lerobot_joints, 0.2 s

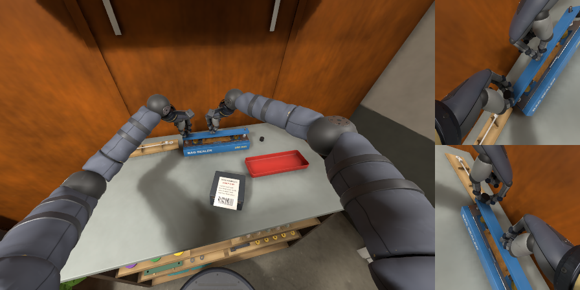R joints 90 11 -94 56 92 -49 1, 696 22 115, 1 0 -100, 72 70 1, 0, tips 14 42 122, 24 47 125, 5 49 124, -10 43 55, -22 42 50. L joints 61 26 -44 83 44 -80 21, 672 152 118, 0 0 -100, -96 27 0, 13, tips 15 -35 124, 25 -61 125, 6 -64 124, -10 -40 63, -21 -39 56. Torso joints 630. Base. Head 0 43. Camera 132 0 547, 73 0 -68, 0 -100 0
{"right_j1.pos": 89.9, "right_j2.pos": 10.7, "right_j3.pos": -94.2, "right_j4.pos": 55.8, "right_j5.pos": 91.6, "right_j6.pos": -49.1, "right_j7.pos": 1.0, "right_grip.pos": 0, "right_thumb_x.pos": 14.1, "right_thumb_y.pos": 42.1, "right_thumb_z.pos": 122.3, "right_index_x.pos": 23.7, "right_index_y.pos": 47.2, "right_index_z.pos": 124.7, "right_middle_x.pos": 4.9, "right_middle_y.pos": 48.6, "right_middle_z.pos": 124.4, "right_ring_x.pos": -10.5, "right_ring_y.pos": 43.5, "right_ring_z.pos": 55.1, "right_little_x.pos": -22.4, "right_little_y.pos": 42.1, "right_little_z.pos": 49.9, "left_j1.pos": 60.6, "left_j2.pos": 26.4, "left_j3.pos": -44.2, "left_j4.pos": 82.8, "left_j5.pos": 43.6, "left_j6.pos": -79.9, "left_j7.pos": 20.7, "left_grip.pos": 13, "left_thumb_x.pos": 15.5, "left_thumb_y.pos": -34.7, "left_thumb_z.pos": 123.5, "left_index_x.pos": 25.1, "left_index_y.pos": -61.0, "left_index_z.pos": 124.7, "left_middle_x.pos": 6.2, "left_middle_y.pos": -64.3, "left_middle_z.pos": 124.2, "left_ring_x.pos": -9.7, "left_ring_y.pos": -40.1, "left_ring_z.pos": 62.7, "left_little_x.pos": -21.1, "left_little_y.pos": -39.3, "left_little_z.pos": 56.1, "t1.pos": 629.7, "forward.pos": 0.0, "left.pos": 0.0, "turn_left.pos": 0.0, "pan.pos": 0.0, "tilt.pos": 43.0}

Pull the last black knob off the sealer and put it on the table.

{"right_j1.pos": 89.3, "right_j2.pos": 10.3, "right_j3.pos": -94.4, "right_j4.pos": 55.0, "right_j5.pos": 91.6, "right_j6.pos": -49.1, "right_j7.pos": 0.5, "right_grip.pos": 0, "right_thumb_x.pos": 13.4, "right_thumb_y.pos": 41.7, "right_thumb_z.pos": 122.5, "right_index_x.pos": 24.4, "right_index_y.pos": 50.1, "right_index_z.pos": 125.7, "right_middle_x.pos": 5.0, "right_middle_y.pos": 50.6, "right_middle_z.pos": 125.4, "right_ring_x.pos": -10.5, "right_ring_y.pos": 41.5, "right_ring_z.pos": 59.1, "right_little_x.pos": -21.4, "right_little_y.pos": 40.1, "right_little_z.pos": 53.9, "left_j1.pos": 62.4, "left_j2.pos": 26.1, "left_j3.pos": -43.7, "left_j4.pos": 82.4, "left_j5.pos": 44.4, "left_j6.pos": -81.4, "left_j7.pos": 20.4, "left_grip.pos": 0, "left_thumb_x.pos": 19.3, "left_thumb_y.pos": -68.4, "left_thumb_z.pos": 105.5, "left_index_x.pos": 20.9, "left_index_y.pos": -43.2, "left_index_z.pos": 116.7, "left_middle_x.pos": 5.5, "left_middle_y.pos": -47.2, "left_middle_z.pos": 116.3, "left_ring_x.pos": -9.7, "left_ring_y.pos": -40.1, "left_ring_z.pos": 60.4, "left_little_x.pos": -20.1, "left_little_y.pos": -40.3, "left_little_z.pos": 54.1, "t1.pos": 629.7, "forward.pos": 0.1, "left.pos": 0.0, "turn_left.pos": 0.0, "pan.pos": 0.1, "tilt.pos": 43.0}
